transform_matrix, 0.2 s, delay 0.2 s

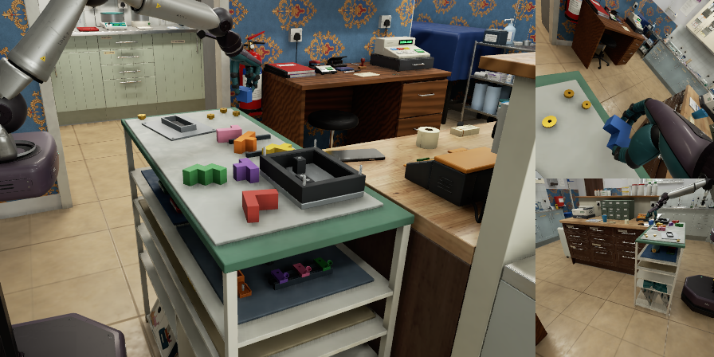R 702 219 986, 1 1 -100, 86 51 1, 41, tips 15 19 124, 23 75 125, 6 75 125, -10 43 56, -22 41 51. Base. Camera 288 -1141 1294, 32 86 -40, 94 -34 2
matrix: -0.512 0.859 0.009 0.702 0.859 0.512 0.006 0.219 0.001 0.011 -1.000 0.986; gripper: 0.041; thumb: 0.015 0.019 0.124; index: 0.023 0.075 0.125; middle: 0.006 0.075 0.125; ring: -0.010 0.043 0.056; little: -0.022 0.041 0.051
base: 0.000 0.000 0.000

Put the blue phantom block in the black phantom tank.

matrix: -0.513 0.859 0.006 0.702 0.859 0.512 0.006 0.220 0.002 0.009 -1.000 0.992; gripper: 0.026; thumb: 0.017 0.046 0.117; index: 0.022 0.061 0.123; middle: 0.006 0.062 0.122; ring: -0.011 0.043 0.056
